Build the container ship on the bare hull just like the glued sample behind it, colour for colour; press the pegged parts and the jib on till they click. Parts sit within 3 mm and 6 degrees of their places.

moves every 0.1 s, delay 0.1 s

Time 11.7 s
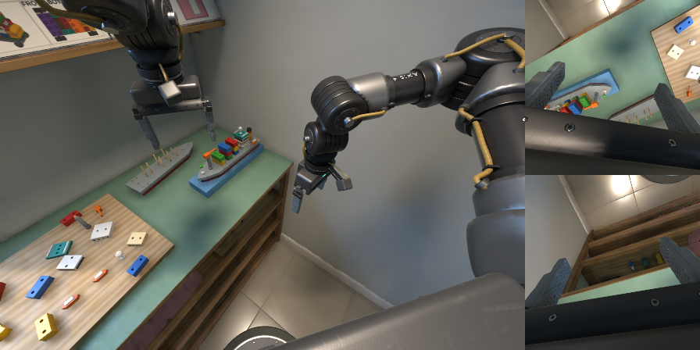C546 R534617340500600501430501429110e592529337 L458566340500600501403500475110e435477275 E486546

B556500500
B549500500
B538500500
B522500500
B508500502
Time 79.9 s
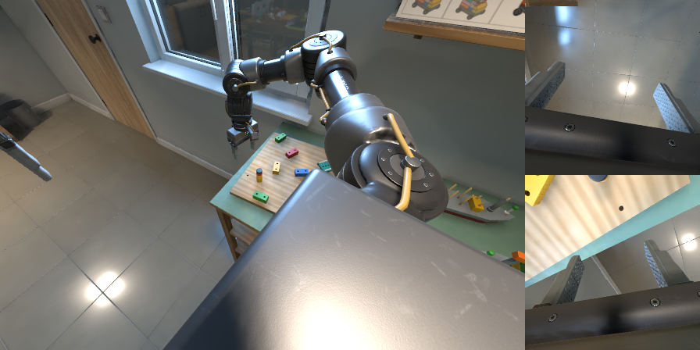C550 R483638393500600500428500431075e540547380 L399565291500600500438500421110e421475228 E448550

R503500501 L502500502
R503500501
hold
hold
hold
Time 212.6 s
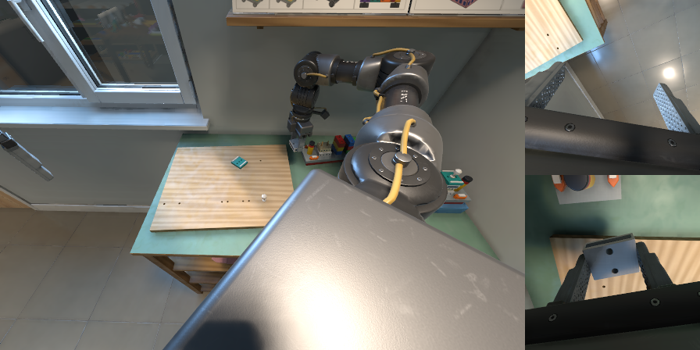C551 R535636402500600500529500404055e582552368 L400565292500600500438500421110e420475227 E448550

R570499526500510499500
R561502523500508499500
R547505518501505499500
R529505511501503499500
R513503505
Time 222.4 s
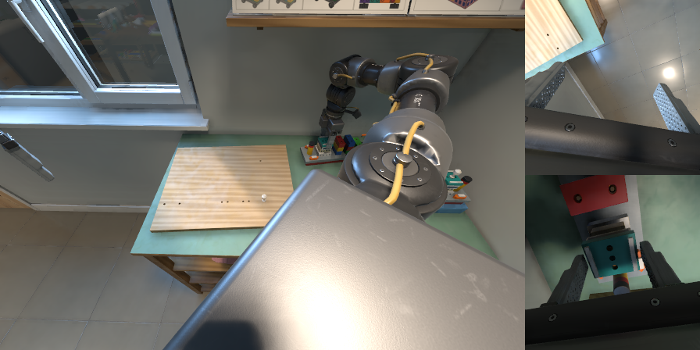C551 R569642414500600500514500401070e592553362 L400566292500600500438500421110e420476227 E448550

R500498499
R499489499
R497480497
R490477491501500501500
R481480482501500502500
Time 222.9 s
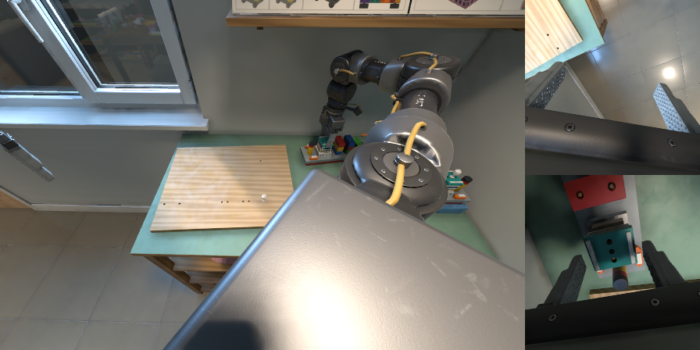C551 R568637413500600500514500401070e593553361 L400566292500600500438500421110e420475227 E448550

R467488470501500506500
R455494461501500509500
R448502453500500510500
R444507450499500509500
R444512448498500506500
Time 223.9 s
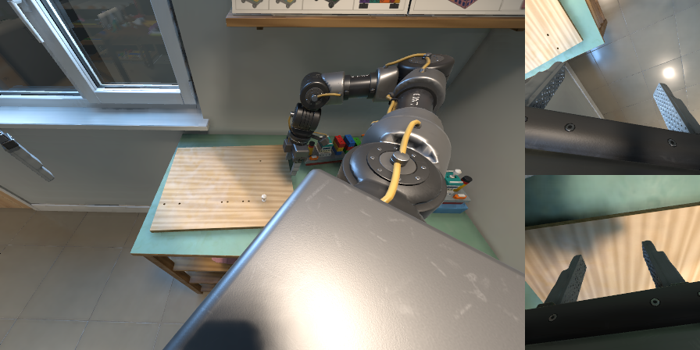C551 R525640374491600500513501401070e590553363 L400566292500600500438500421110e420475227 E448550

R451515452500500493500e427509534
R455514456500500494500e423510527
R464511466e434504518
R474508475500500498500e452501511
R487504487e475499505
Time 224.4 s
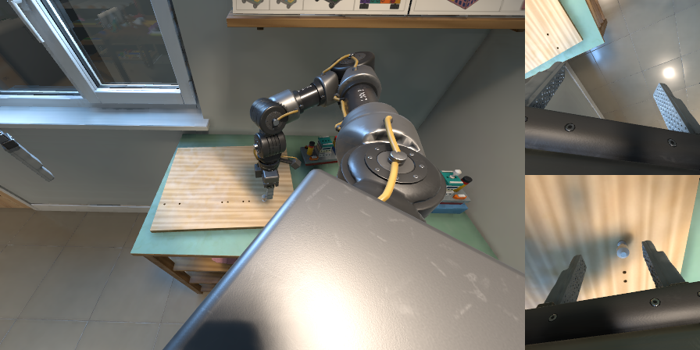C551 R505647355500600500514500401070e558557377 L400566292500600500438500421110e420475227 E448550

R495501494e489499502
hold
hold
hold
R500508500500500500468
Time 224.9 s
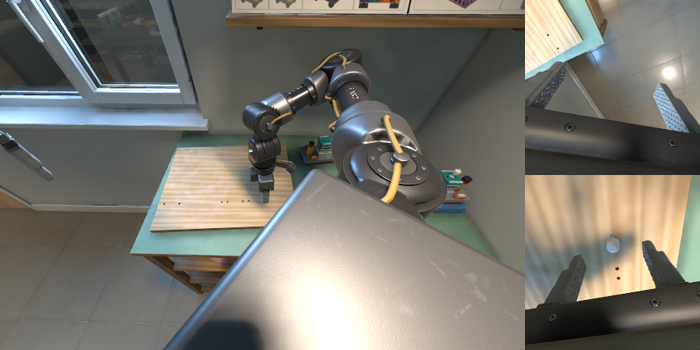C551 R502648352500600500514500401070e551556379 L400565292500600500438500421110e420475227 E448550

R500516500
R500523500
R500524500
R500521500
R501516499
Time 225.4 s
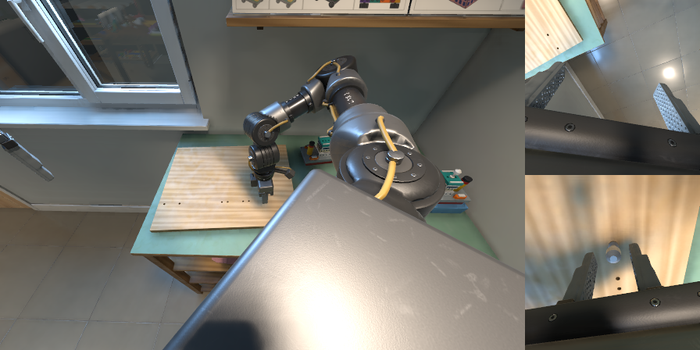C551 R502656352500600500514500401038e550560378 L400565292500600500438500421110e420475227 E448550

R501508500
R500503499
hold
hold
R500500500500500500471
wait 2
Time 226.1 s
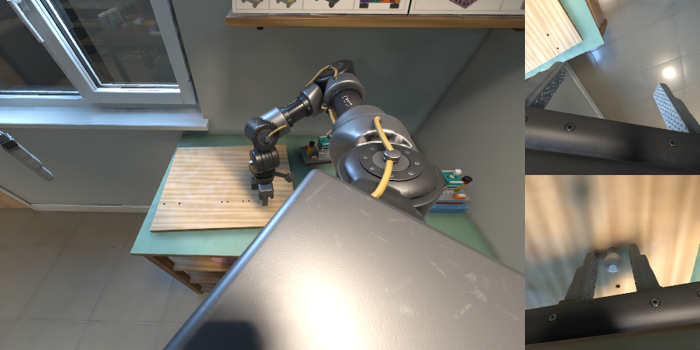C551 R502659352500600500514500401038e549563378 L400565292500600500438500421110e420475227 E448550

hold
hold
hold
R500494500
R500483500
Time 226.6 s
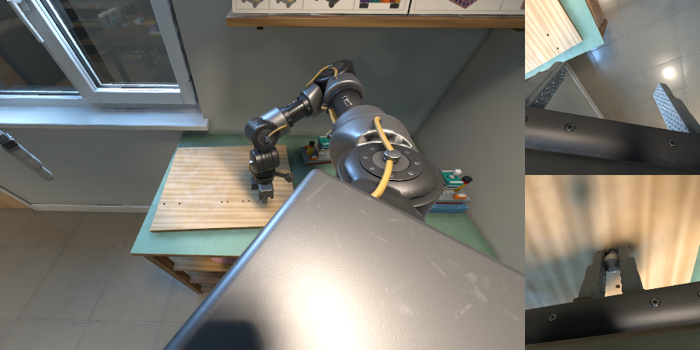C551 R502659352500600500514500401017e549563378 L400565292500600500438500421110e420475227 E448550

R502471502
R506462506
R517464515
R531471528
R544479541
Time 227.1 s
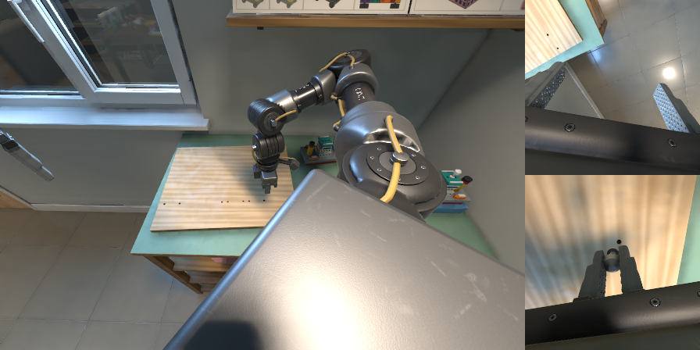C550 R506645356500600500514500401017e556556378 L400566292500600500438500421110e420475227 E448550

R553483549
R557484552
R557484552
R550485546
R540487538
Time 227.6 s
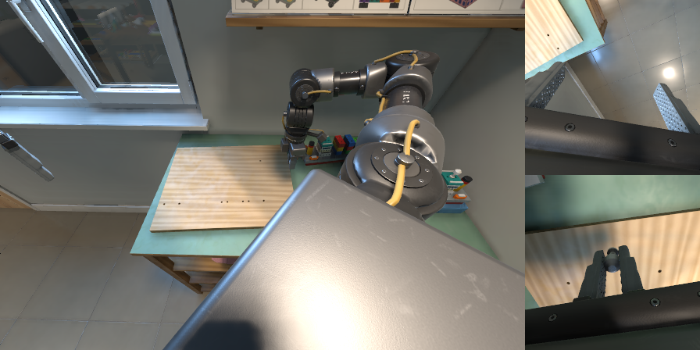C551 R530637378500600499514499401017e584552367 L400565292500600500438500421110e419475227 E448550

R532490531
R529491528
R534491532
R544488541e510491492 Le500501500
R552490548e506490494
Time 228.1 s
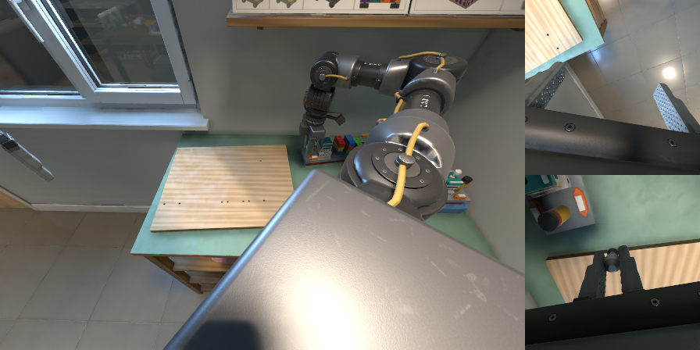C551 R547632394500600499514499401017e594552361 L400566292500600500438500421110e420475227 E448550

R556494552e500492499
R550499547e496497503
R533506533
R520506519
R509504508
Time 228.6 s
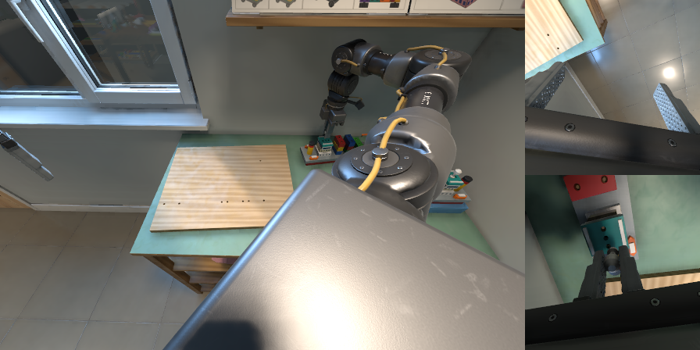C551 R567631413500600499514499401017e594550360 L400565292500600500438500421110e420475227 E448550

hold
hold
hold
hold
hold
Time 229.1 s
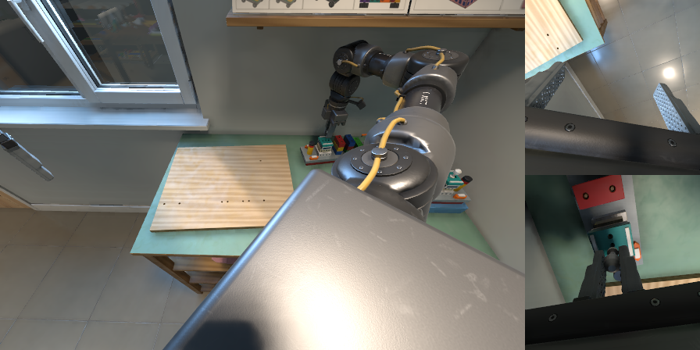C551 R569632414500600500514500401017e593550361 L400565292500600500438500421110e420475227 E448550

R499500500
R498500500
hold
hold
hold
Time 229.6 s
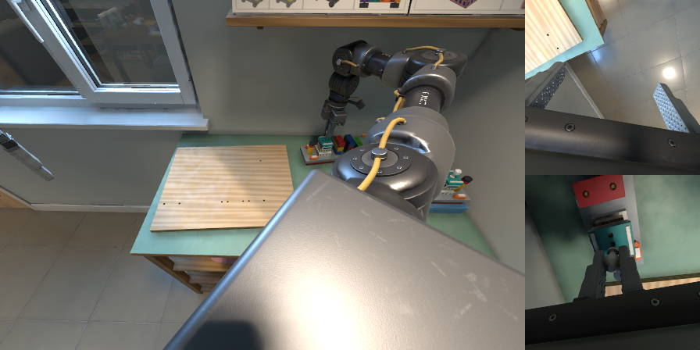C551 R568632414500600500514500401017e593550361 L400565292500600500438500421110e420475227 E448550

R501505500
R502511500
R502514499
R501513500
R500513500
R500512500
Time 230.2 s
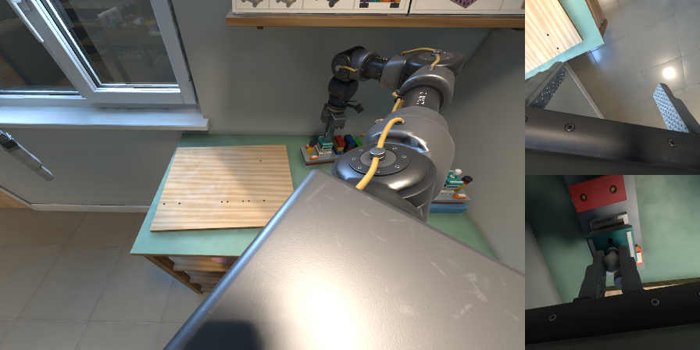C551 R569636414500600500514500401017e593551362 L400565292500600500438500421110e420475227 E448550

hold
hold
R501505501
R501503501
hold
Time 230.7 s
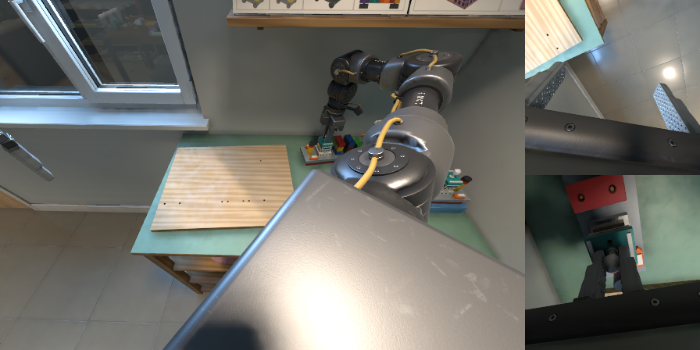C550 R569638415500600500513500401017e593551362 L400565292500600500438500421110e420476228 E448550

hold
R500502500
hold
hold
R500501501
hold
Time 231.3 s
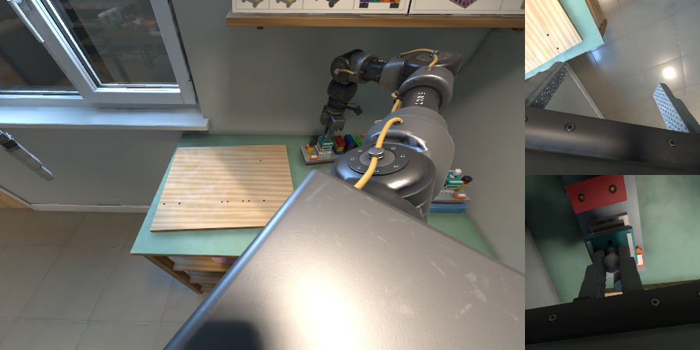C550 R569638414500600500513500401017e592551362 L400565292500600500438500421110e420475227 E448550

hold
hold
R500500500
hold
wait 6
R500500500500500500510
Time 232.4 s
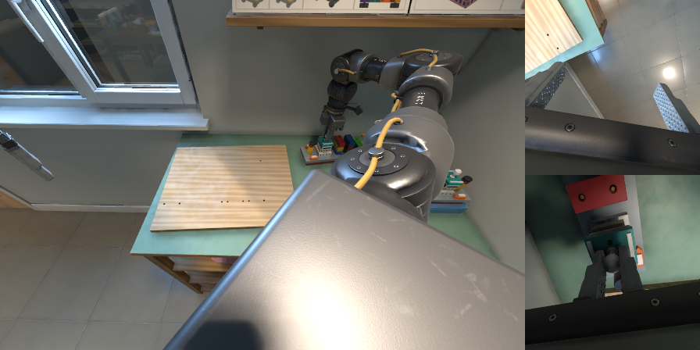C551 R569638414500600500514500401017e592551362 L400565292500600500438500421110e420475227 E448550

R500500500500500500507
hold
hold
R500498499
R500491499
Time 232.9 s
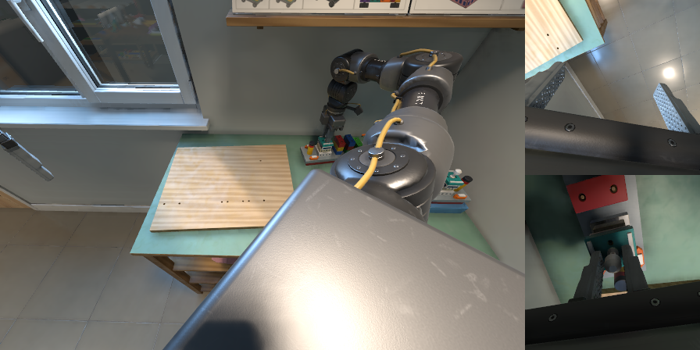C551 R569638414500600500514500401024e592551362 L400565292500600500438500421110e420475227 E448550

R500481498
R498475492
R496474482
R491482464e521480481
R488490448e525470476
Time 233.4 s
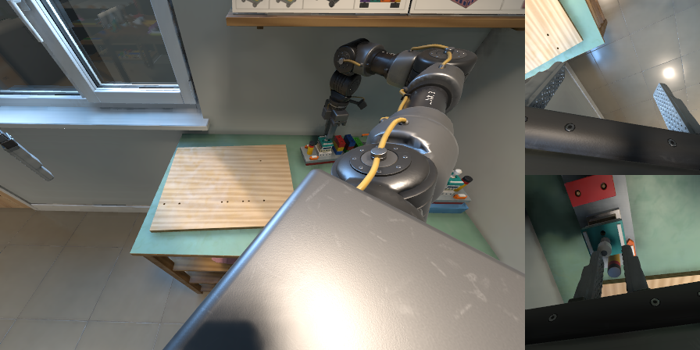C551 R568630411500600500514500401024e595549359 L400565292500600500438500421110e420475227 E448550

R484498434e524462474
R482501427e518464476
R481503426
R482504430
R485503444
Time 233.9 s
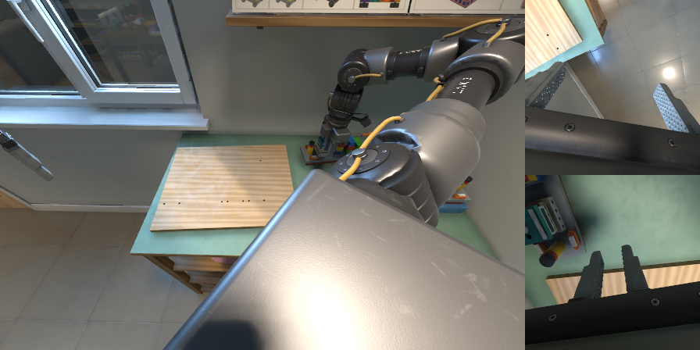C550 R560628380501600501514501401024e605534349 L400565292500600500438500421110e420475227 E448550

R490503459
R494502477
hold
hold
hold
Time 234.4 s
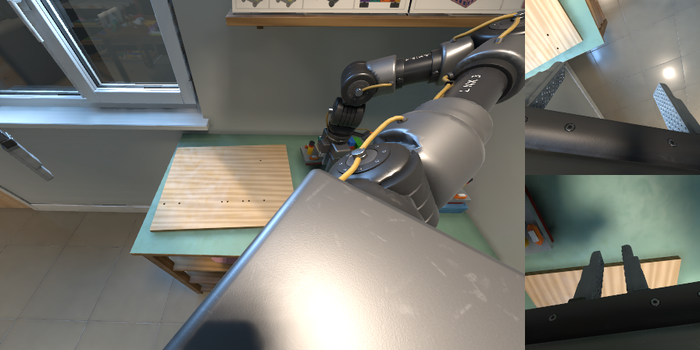C551 R557629366500600500514500401024e607532346 L400565292500600500438500421110e420475227 E448550

R500500499500500500540
R500500499500500500540
R500500499500500500540
R500500500500500500538
hold
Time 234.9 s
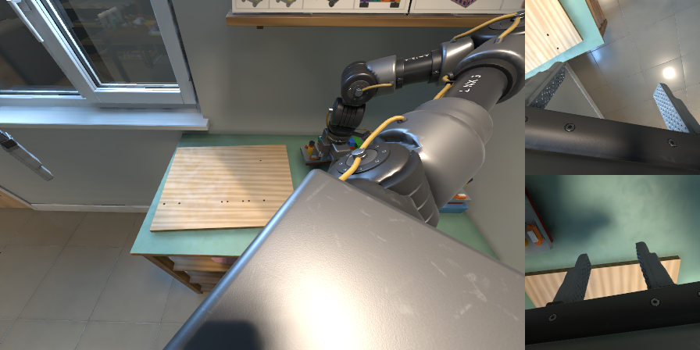C551 R557629366500600500513500401063e607532346 L400565292500600500438500421110e420475227 E448550

hold
hold
hold
hold
hold
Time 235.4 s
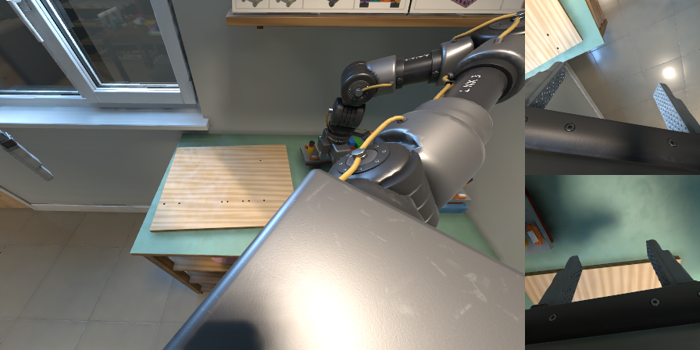C551 R557629366500600500514500401080e607532346 L400565292500600500438500421110e420475227 E448550

hold
hold
hold
hold
hold
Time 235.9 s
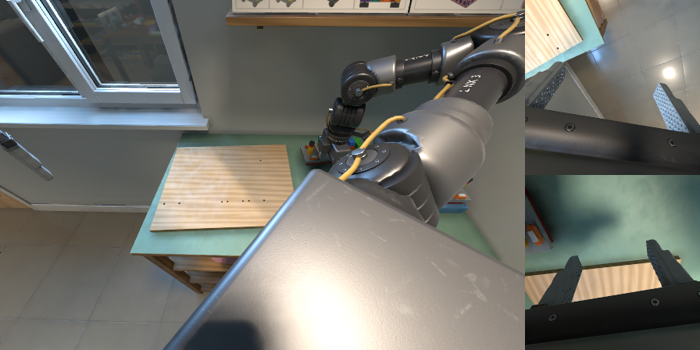C551 R557629366500600500514500401080e607532346 L400565292500600500438500421110e420475227 E448550

done
